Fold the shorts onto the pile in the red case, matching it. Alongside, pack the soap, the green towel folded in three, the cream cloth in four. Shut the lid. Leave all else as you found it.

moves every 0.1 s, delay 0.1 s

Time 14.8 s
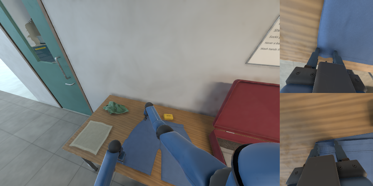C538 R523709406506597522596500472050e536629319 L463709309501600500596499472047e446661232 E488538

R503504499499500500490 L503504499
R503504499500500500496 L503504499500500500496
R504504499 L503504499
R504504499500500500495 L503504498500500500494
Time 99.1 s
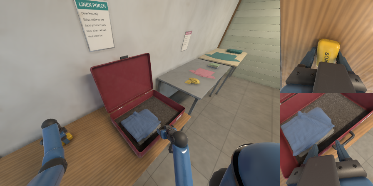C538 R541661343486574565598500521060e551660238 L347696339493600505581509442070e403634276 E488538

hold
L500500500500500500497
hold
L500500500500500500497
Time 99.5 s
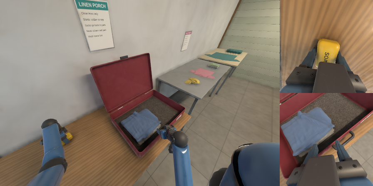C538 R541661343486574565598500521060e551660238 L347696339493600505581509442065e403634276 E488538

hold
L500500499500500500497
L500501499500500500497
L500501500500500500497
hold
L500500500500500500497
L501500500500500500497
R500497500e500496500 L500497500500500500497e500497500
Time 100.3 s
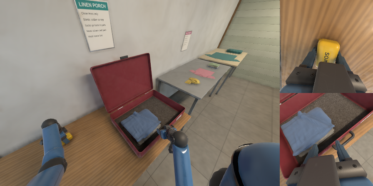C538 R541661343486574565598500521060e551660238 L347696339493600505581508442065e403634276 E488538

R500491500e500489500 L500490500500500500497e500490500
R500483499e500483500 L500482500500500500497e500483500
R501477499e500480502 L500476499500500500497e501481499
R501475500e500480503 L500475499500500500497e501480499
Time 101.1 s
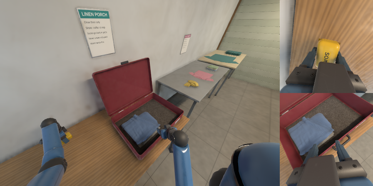C538 R541659343486574565598500521060e551659239 L347694339493600505581508442065e403633276 E488538

R500483500e500479498 L500482500500500500497e500480500
R500488499e500479495 L501487500500500500497e500480500
L500494500500500500497
L500499500500500500497
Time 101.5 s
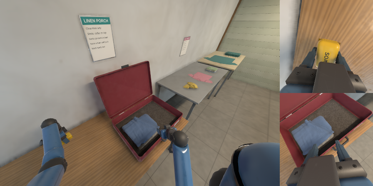C538 R540661343486574565598500521060e551660237 L347696340493600505581509442065e403634276 E488538

R500501500 L500501499500500500497
hold
R501500500
L502499500500500500497
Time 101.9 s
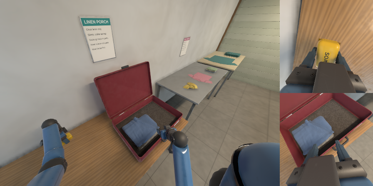C538 R540661343486574565598500521060e551660237 L347696339493600505581508442065e403634276 E488538

L512497503500501500497
L522496505500502500497
L527496507500502500497
L528496507500502500497
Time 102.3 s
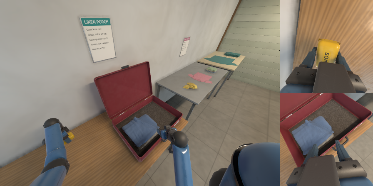C538 R541661343486574565598500521060e551660238 L353695341493600505580509441065e408638275 E488538

L529496507500502500497
L530496507500502500497
L531496507500502500497
L532495507500502500497
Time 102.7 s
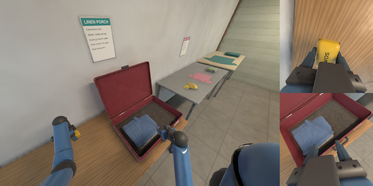C538 R541661343486574565598500521060e551660237 L366693344493600505578509438065e415642275 E488538

L533495508500503500497
L534495509500503500497
L535495509501502500497
L536495508501502500497
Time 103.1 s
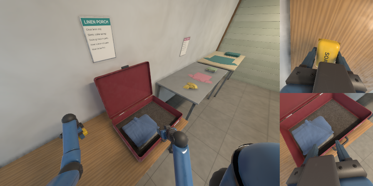C538 R541661343486574565598500521060e551660237 L380690348493600506576509435065e422645274 E488538

L537495509500503500497
L537495509500503500497
L537494509500503500500
L537494509500503500497
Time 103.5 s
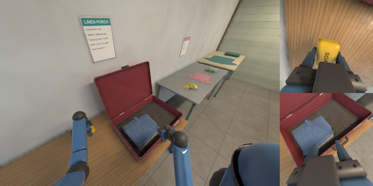C538 R541661343486574565598500521060e551660237 L397688352493599507573510432065e429646275 E488538

L536495508500502500497
L535495508500502500497
L533495508500503499497
L532495508500503499497
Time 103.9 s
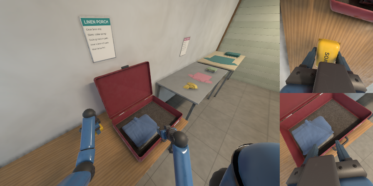C538 R541661343486574565598500521060e551660237 L412685356492599507570510430065e435646277 E488538

L531496508500502500500
L530496508501502500497
L529496507501502500497
L528496506500502500497
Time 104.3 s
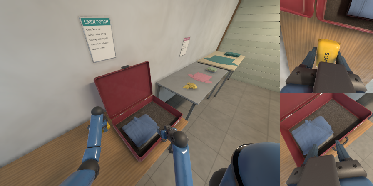C538 R541661343486574565598500521060e551660237 L426683360493599508568511427065e440645278 E488538

L527496506500502500497
L525497506500502500500
L515498503500501500497
L505499501500500500497
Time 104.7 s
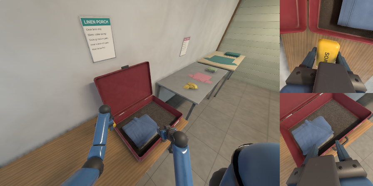C538 R541661343486574565598500521060e551660237 L437682362493599508566511426065e444644281 E488538

L500500500500500499497
L499500500500500499497
hold
L500500500500500500497 B500499500
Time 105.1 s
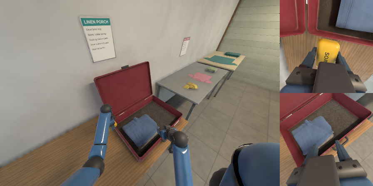C538 R541661343486574565598500521060e551660238 L437682363494599508566510426065e444644281 E488538

L500500500500500501497 B503495500
L501500499500500501497 B508486500
L502501500500501500497 B513476500
L503502503500500500497 B518467500
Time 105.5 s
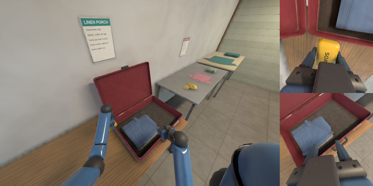C538 R541660344486574566598500521060e554661240 L438681363493599508566511426065e447644283 E488538

L503501503500500501497 B523459500
L503500502500500501497 B526452500
L502501501499500500497 B528447500
L500500500500500500497 B530444500
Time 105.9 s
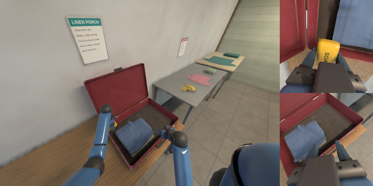C538 R541661343486574565598500521060e554660240 L437682362493599508566511425065e447644283 E488538

L500500500500500500500 B532443500
L500501500500500500497 B531444500
L500500500500500500497 B530445499
L499500499500500500497 B528448499
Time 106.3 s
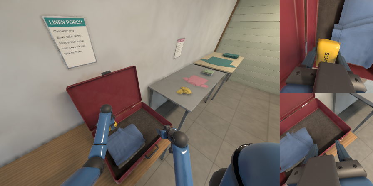C538 R540661343486575565598500521060e554660239 L437682362493599508566511425065e446644282 E488538

L500500499500500500497 B526454500
L500500499500500500497 B522461500
L498500498500500500497 B517468500
L497500498500500499497 B512477500
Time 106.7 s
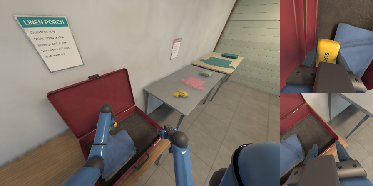C538 R540661343486575565598500521060e551660238 L437682362493599507566510425065e444644281 E488538

L498499498501500499497 B507487500
hold
L498500497500500500497
L498500498500500500497
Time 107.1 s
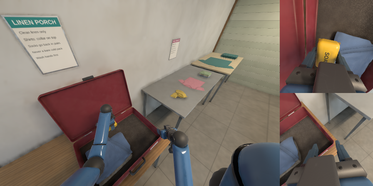C538 R540661343486575565598500521060e550660237 L437682362493599508566510425065e443644280 E488538

L499500500500500500497
L501500501500500500497
L502501501500500500497
L501501500500500500497
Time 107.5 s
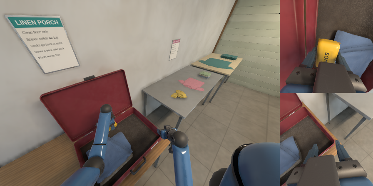C538 R541661343486574565598500521060e551660237 L437682363493599508566510425065e444644281 E488538

L500500499500500500497
L499500499500500500497
L499500499500500500497
L500502501500500500497
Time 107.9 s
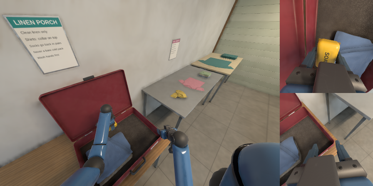C538 R541661343486574565598500521060e551660238 L437682363493599508566510425065e444644281 E488538

L501508504500500500497
L500515507500500500497
L499520509500500500497
L498523509500500500497
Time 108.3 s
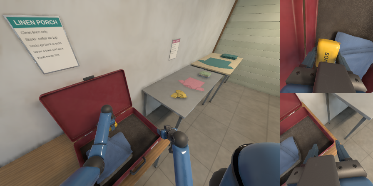C538 R541661343486574565598500521060e551660237 L437686365493599508566510425065e443643282 E488538

L498527508501500500497
L499530507501500500497
L499531505500500500497
L499530504500500500497
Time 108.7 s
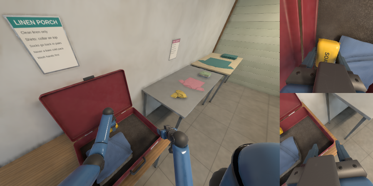C538 R541661343486574565598500521060e551660237 L436698368493599508566510425065e443641284 E488538

L499528502501500500497
L499524501501500500497
L499521501500500500497
L500516501
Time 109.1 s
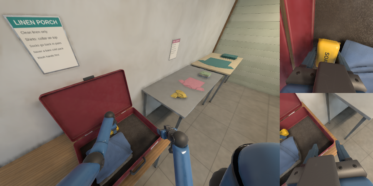C538 R541661343486574565598500521060e551660237 L436710369493599508566510425065e443640286 E488538

L500508500
hold
hold
hold
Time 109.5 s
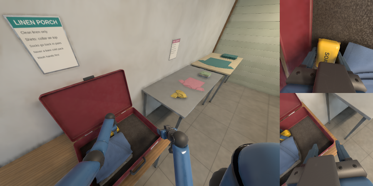C538 R541661343486574565598500521060e551660238 L436713369493599508566510425065e443639286 E488538

hold
L500501500
L500502500
L500502500
L500503500
L500504500
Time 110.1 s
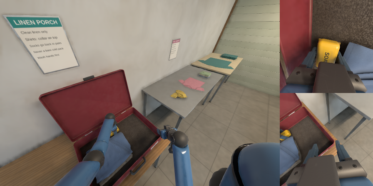C538 R541661343486574565598500521060e551660237 L436714369493599508566510425065e443639287 E488538

L500504500
L501504500
L501505500
L500506500
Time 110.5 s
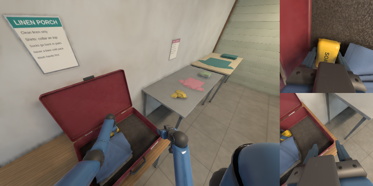C538 R541661343486574565598500521060e551660237 L436716369493599508566510425065e443639287 E488538

L500505500500500500497
L500506499
L500500499
hold
